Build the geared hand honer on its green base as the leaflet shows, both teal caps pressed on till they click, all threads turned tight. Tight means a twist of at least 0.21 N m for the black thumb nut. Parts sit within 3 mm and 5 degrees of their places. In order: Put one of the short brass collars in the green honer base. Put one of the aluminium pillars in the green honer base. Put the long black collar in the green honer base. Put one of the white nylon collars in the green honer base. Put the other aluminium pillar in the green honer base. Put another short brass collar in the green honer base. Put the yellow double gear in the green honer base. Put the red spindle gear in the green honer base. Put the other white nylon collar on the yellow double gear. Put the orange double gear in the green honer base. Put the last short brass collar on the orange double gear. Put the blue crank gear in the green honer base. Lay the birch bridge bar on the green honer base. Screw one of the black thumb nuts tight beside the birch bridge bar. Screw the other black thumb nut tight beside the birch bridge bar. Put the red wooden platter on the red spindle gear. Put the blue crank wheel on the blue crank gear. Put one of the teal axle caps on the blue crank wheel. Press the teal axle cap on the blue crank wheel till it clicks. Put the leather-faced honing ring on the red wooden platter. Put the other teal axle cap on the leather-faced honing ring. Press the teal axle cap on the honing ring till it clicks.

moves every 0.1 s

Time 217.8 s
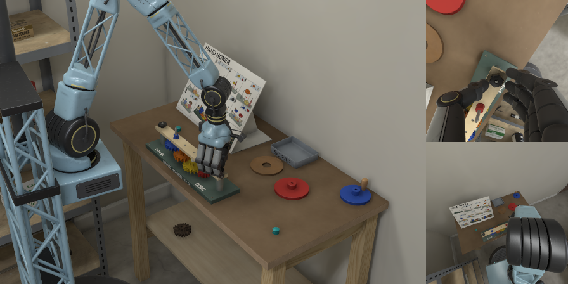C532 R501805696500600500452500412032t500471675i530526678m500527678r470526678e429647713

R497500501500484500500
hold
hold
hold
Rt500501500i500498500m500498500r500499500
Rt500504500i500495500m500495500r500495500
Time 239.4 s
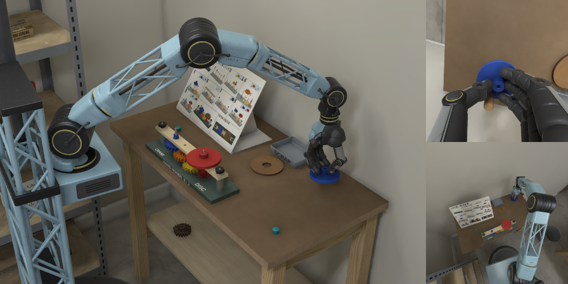C532 R591808700502600499428503570021t500480675i530514676m500525679r470514676e489688682

R446488521500515501500e466458517
R446487522501515501500
R446487522501515501500
R446487521500515501500
R447487522500514501500
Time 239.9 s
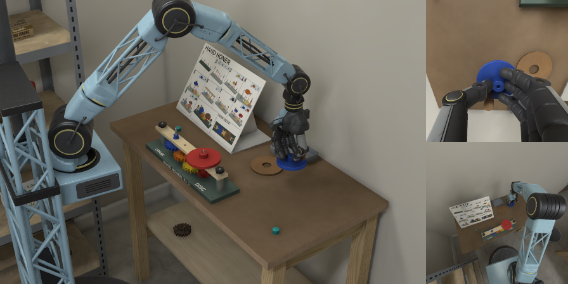C532 R563802711502600498450502586021t500480675i530514676m500525679r470514676e471667690

R447487522500514501500
R446488522500515501500
R446488522500515501500
R446487522500515501500
R447487521501515501500
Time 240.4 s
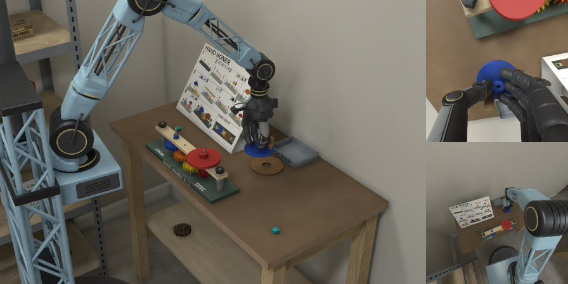C532 R535796723502600498474502597021t500480675i530514676m500525679r470514676e451654697

R446487521501514501500
R446488522500514501500i500499500m500484495r500499500
R446488523500515501500
R447488522500515501500
R447487521500515501500
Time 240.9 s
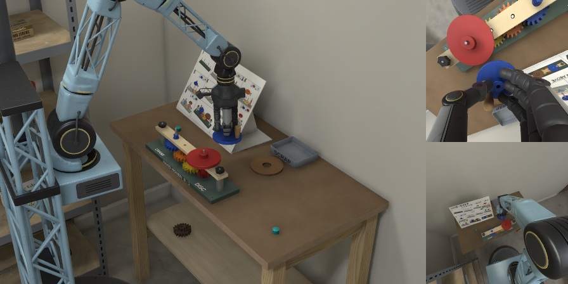C532 R508790734501600498500502600021t500480675i530513676m500525679r470513676e430644699

R446487521500514501500
R446488522501514501500
R446488522501515501500
R447488522500515502500
R448488521500514502500
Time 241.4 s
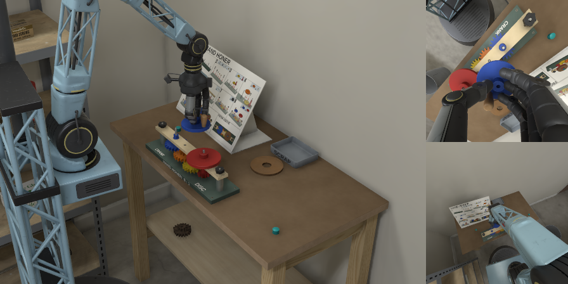C532 R480784745500600498526502596021t500480675i530513676m500525679r470513676e410638696

R452491520500513501500
R461498515501513501500
R473506512501511501500
R487512507500508501500
R495512502500505501500
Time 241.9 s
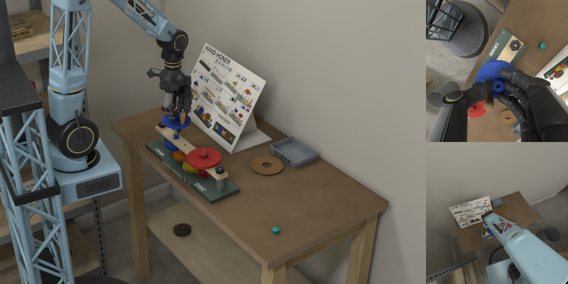C532 R465785752500600498544502590021t500480675i530513676m500525679r470513676e402637695

R499507500
hold
hold
R499504500501500498500t500509498m500483494
R497508498502500496500
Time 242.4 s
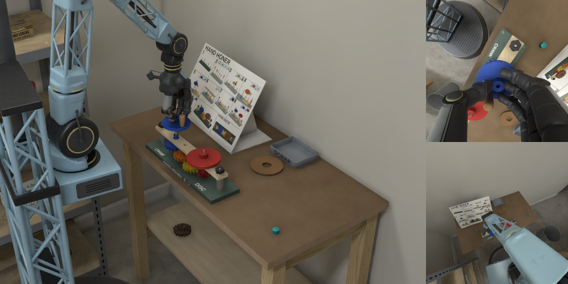C532 R465787751501600499545500589021t500479675i530513676m500524679r470513676e403637695

R496512498
R498513499501500498500
R500513500
R500511499
R500508499t500511497i500499500r500499500
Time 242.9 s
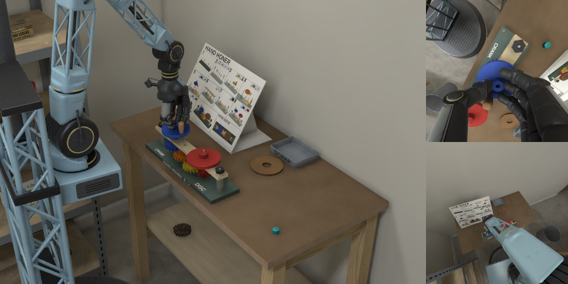C532 R464794751503600500545498589021t500479676i530513676m500524679r470513676e405638697

R500506500
hold
R500501500
Rt500512496i500499500m500482495r500499500
hold
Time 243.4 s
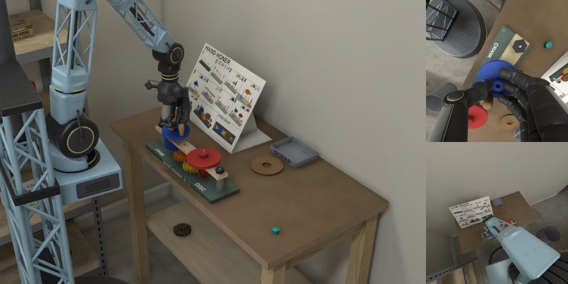C532 R464795751503600500545498589021t500479676i530512676m500524679r470512676e407638698

R500500501
R500503500
R500507500
R500510500
R500510500
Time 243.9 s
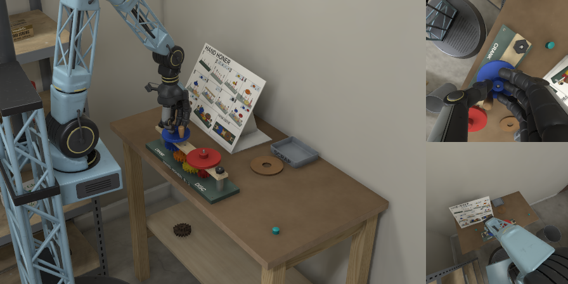C532 R464798751503600500545498589021t500479676i530511676m500524680r470512676e409639699

R500509500
R500508500
R501506500
hold
hold
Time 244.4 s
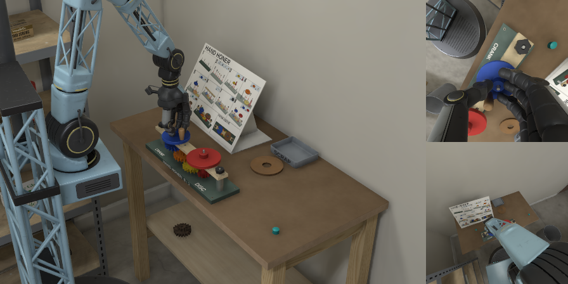C532 R464800751503600500545498589021t500480676i530511676m500524680r470512676e411639701

hold
hold
R500498500
R500495500
R500492500
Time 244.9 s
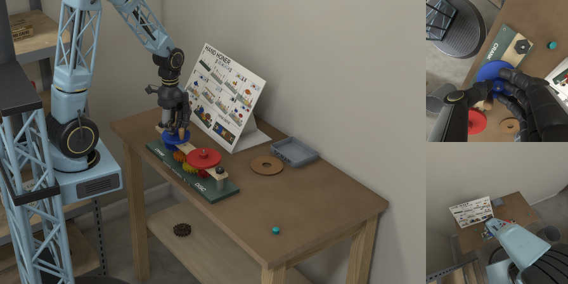C532 R464799751503600500545498589021t500480676i530511676m500524680r470512676e410639701

R500490500500501499500
R500491500500507499500
R500494500500515500500
R501497501501526500500
R500499502501536500500
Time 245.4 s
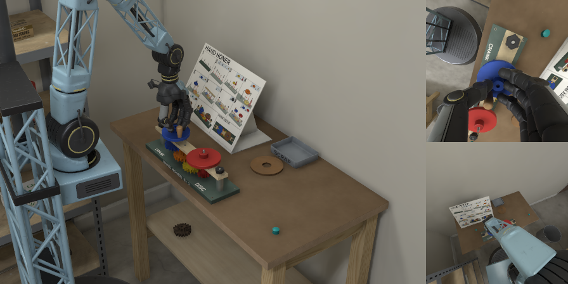C532 R464796751504600500567498574021t500480676i530511676m500524680r470512676e407638699

R500499502500541500500
R501499502500542501500
R501500502500542500500
R501500501500543500500t500510496m500482493
R501500501501544500500
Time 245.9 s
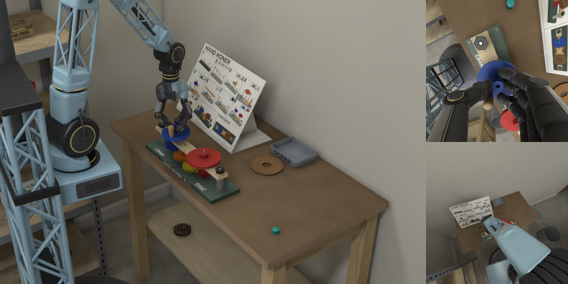C532 R464796752502600497600498507021t500479676i530511676m500524680r470511676e408639702

R501500501501545500500
R501499501500546500500
R501500500500546500500
R502500500500546500500
R501500499501546500500
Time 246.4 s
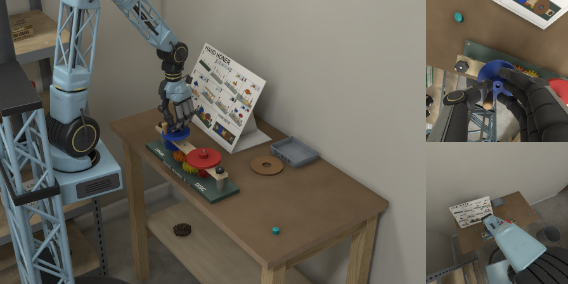C532 R465796752500600497573498432020t500479676i530511676m500523679r470511676e408639704

R501500499500547500500
R501500499500548500500
R501500499500549500500
R501500499501548500500
R500499498501548500500
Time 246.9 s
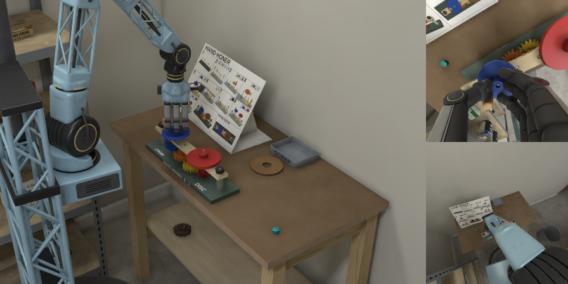C532 R466796752498600499497499400020t500479676i530511676m500523679r470511676e408639705

R500500499500545501500
R500500499500534501500
R500501499500521500500
R499503500500509500500
R499505500
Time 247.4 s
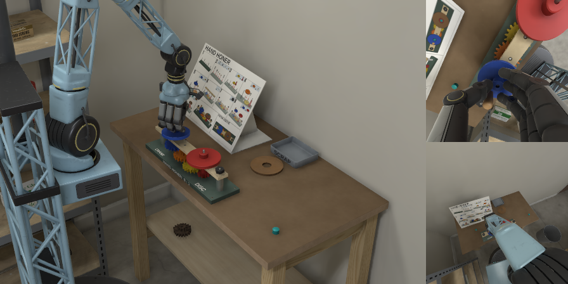C532 R466797752497600500455499411020t500480676i530511676m500523679r470511676e408639705

R499508500
R499509500
R499511500
R499511501
hold
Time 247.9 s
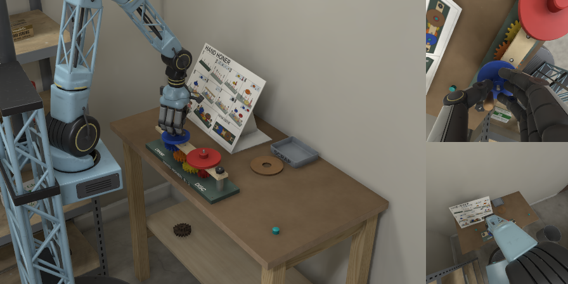C532 R466800752497600500455498411020t500480676i530511676m500524679r470511676e410640708

R499501500
hold
hold
hold
hold
Rt500510497i500499500m500481493r500499500
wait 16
Rt500509497m500483494
R499501501500500500500t500504499m500492498
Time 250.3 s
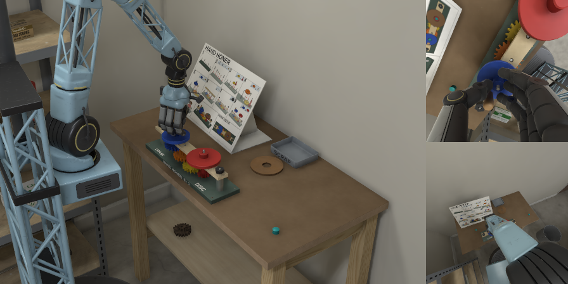C532 R466800751497600500455499411021t500480676i530510676m500524679r470511676e410640708

R499500501t500499500m500500501
Ri500501500m500501500r500501500
R499500500t500499500
R500499500t500499500i500502500m500500499r500502500
R500495500t500498500i500503500m500501499r500503500
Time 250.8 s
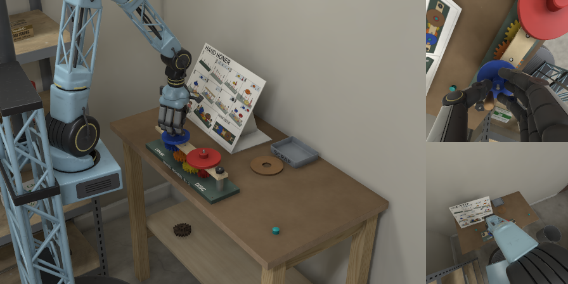C532 R466800752497600500455499411025t500478676i530511676m500526679r470512676e410640708

R500490501t500494500i500508501m500505499r500508501
R500478503499499500500t500491499i500514501m500508499r500514501
R499467506499496500500t500489500i500517502m500509500r500516502
R499463515500491500500i500514502m500506500r500514502
R499468525500486500500i500509501m500502500r500509501
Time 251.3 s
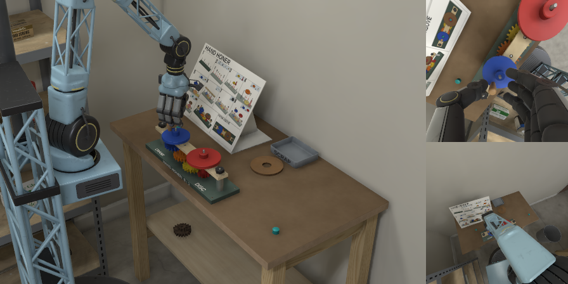C532 R466788754497600500460499408043t500468676i530528678m500534678r470528678e404638701

R499482539499479500500m500499500
R498495548499473499500
R497506553499471499500m500498500
R497512553500471500500
R497518551500469500500
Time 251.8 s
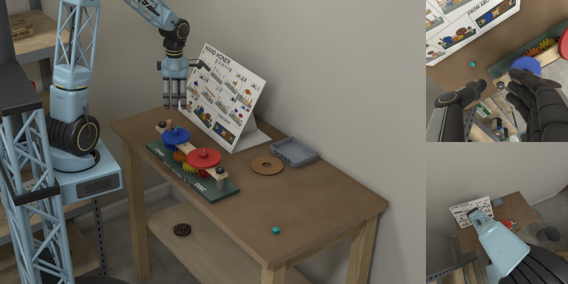C532 R465785778499600497504497400044t500466676i530532678m500533678r470532678e408641713

R498523548500468499500e515515540
R498529541501467499500
R498535534501467499500
R499542524501467499500
R500546518501468499500
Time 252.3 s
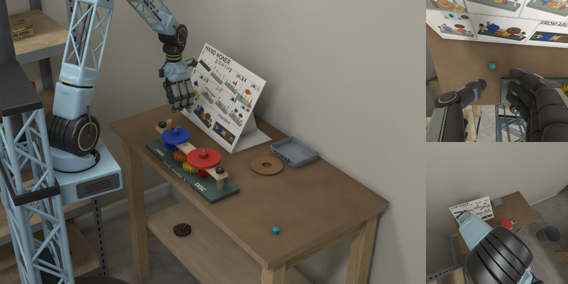C532 R464801798501600496558496419044t500466676i530532678m500533678r470532678e417650732

R500546510501472499500
R500542503501476499500
R500531499501483500500
R500520499501489500500
R501509499
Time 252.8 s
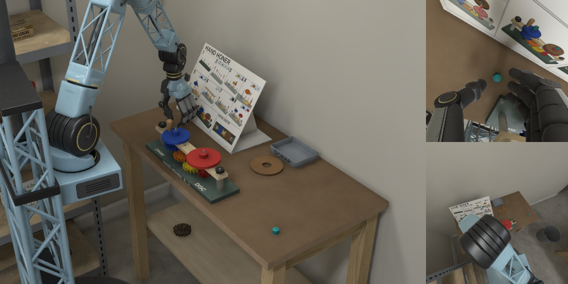C532 R464819801503600498584497446044t500466676i530532678m500533678r470532678e426657742

hold
hold
hold
R501504500t500502500i500498500m500497500r500498500
R501507501t500505500i500495500m500494500r500495500
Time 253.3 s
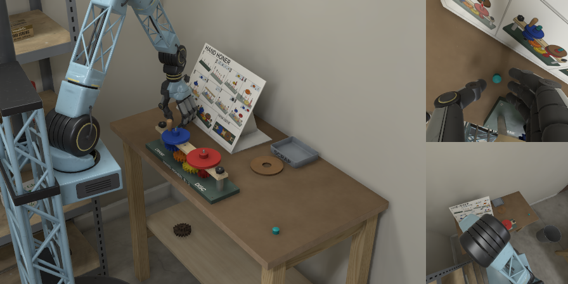C532 R464820800503600498585497447043t500466676i530532678m500533678r470532678e427658742

R501512501t500504499i500498500m500498499r500498500
R501514501t500501500m500499500
R501513500t500501500i500499500m500499500r500499500
R501510500t500506498i500497499m500496499r500497499
R500505500t500501500i500499500m500499500r500499500
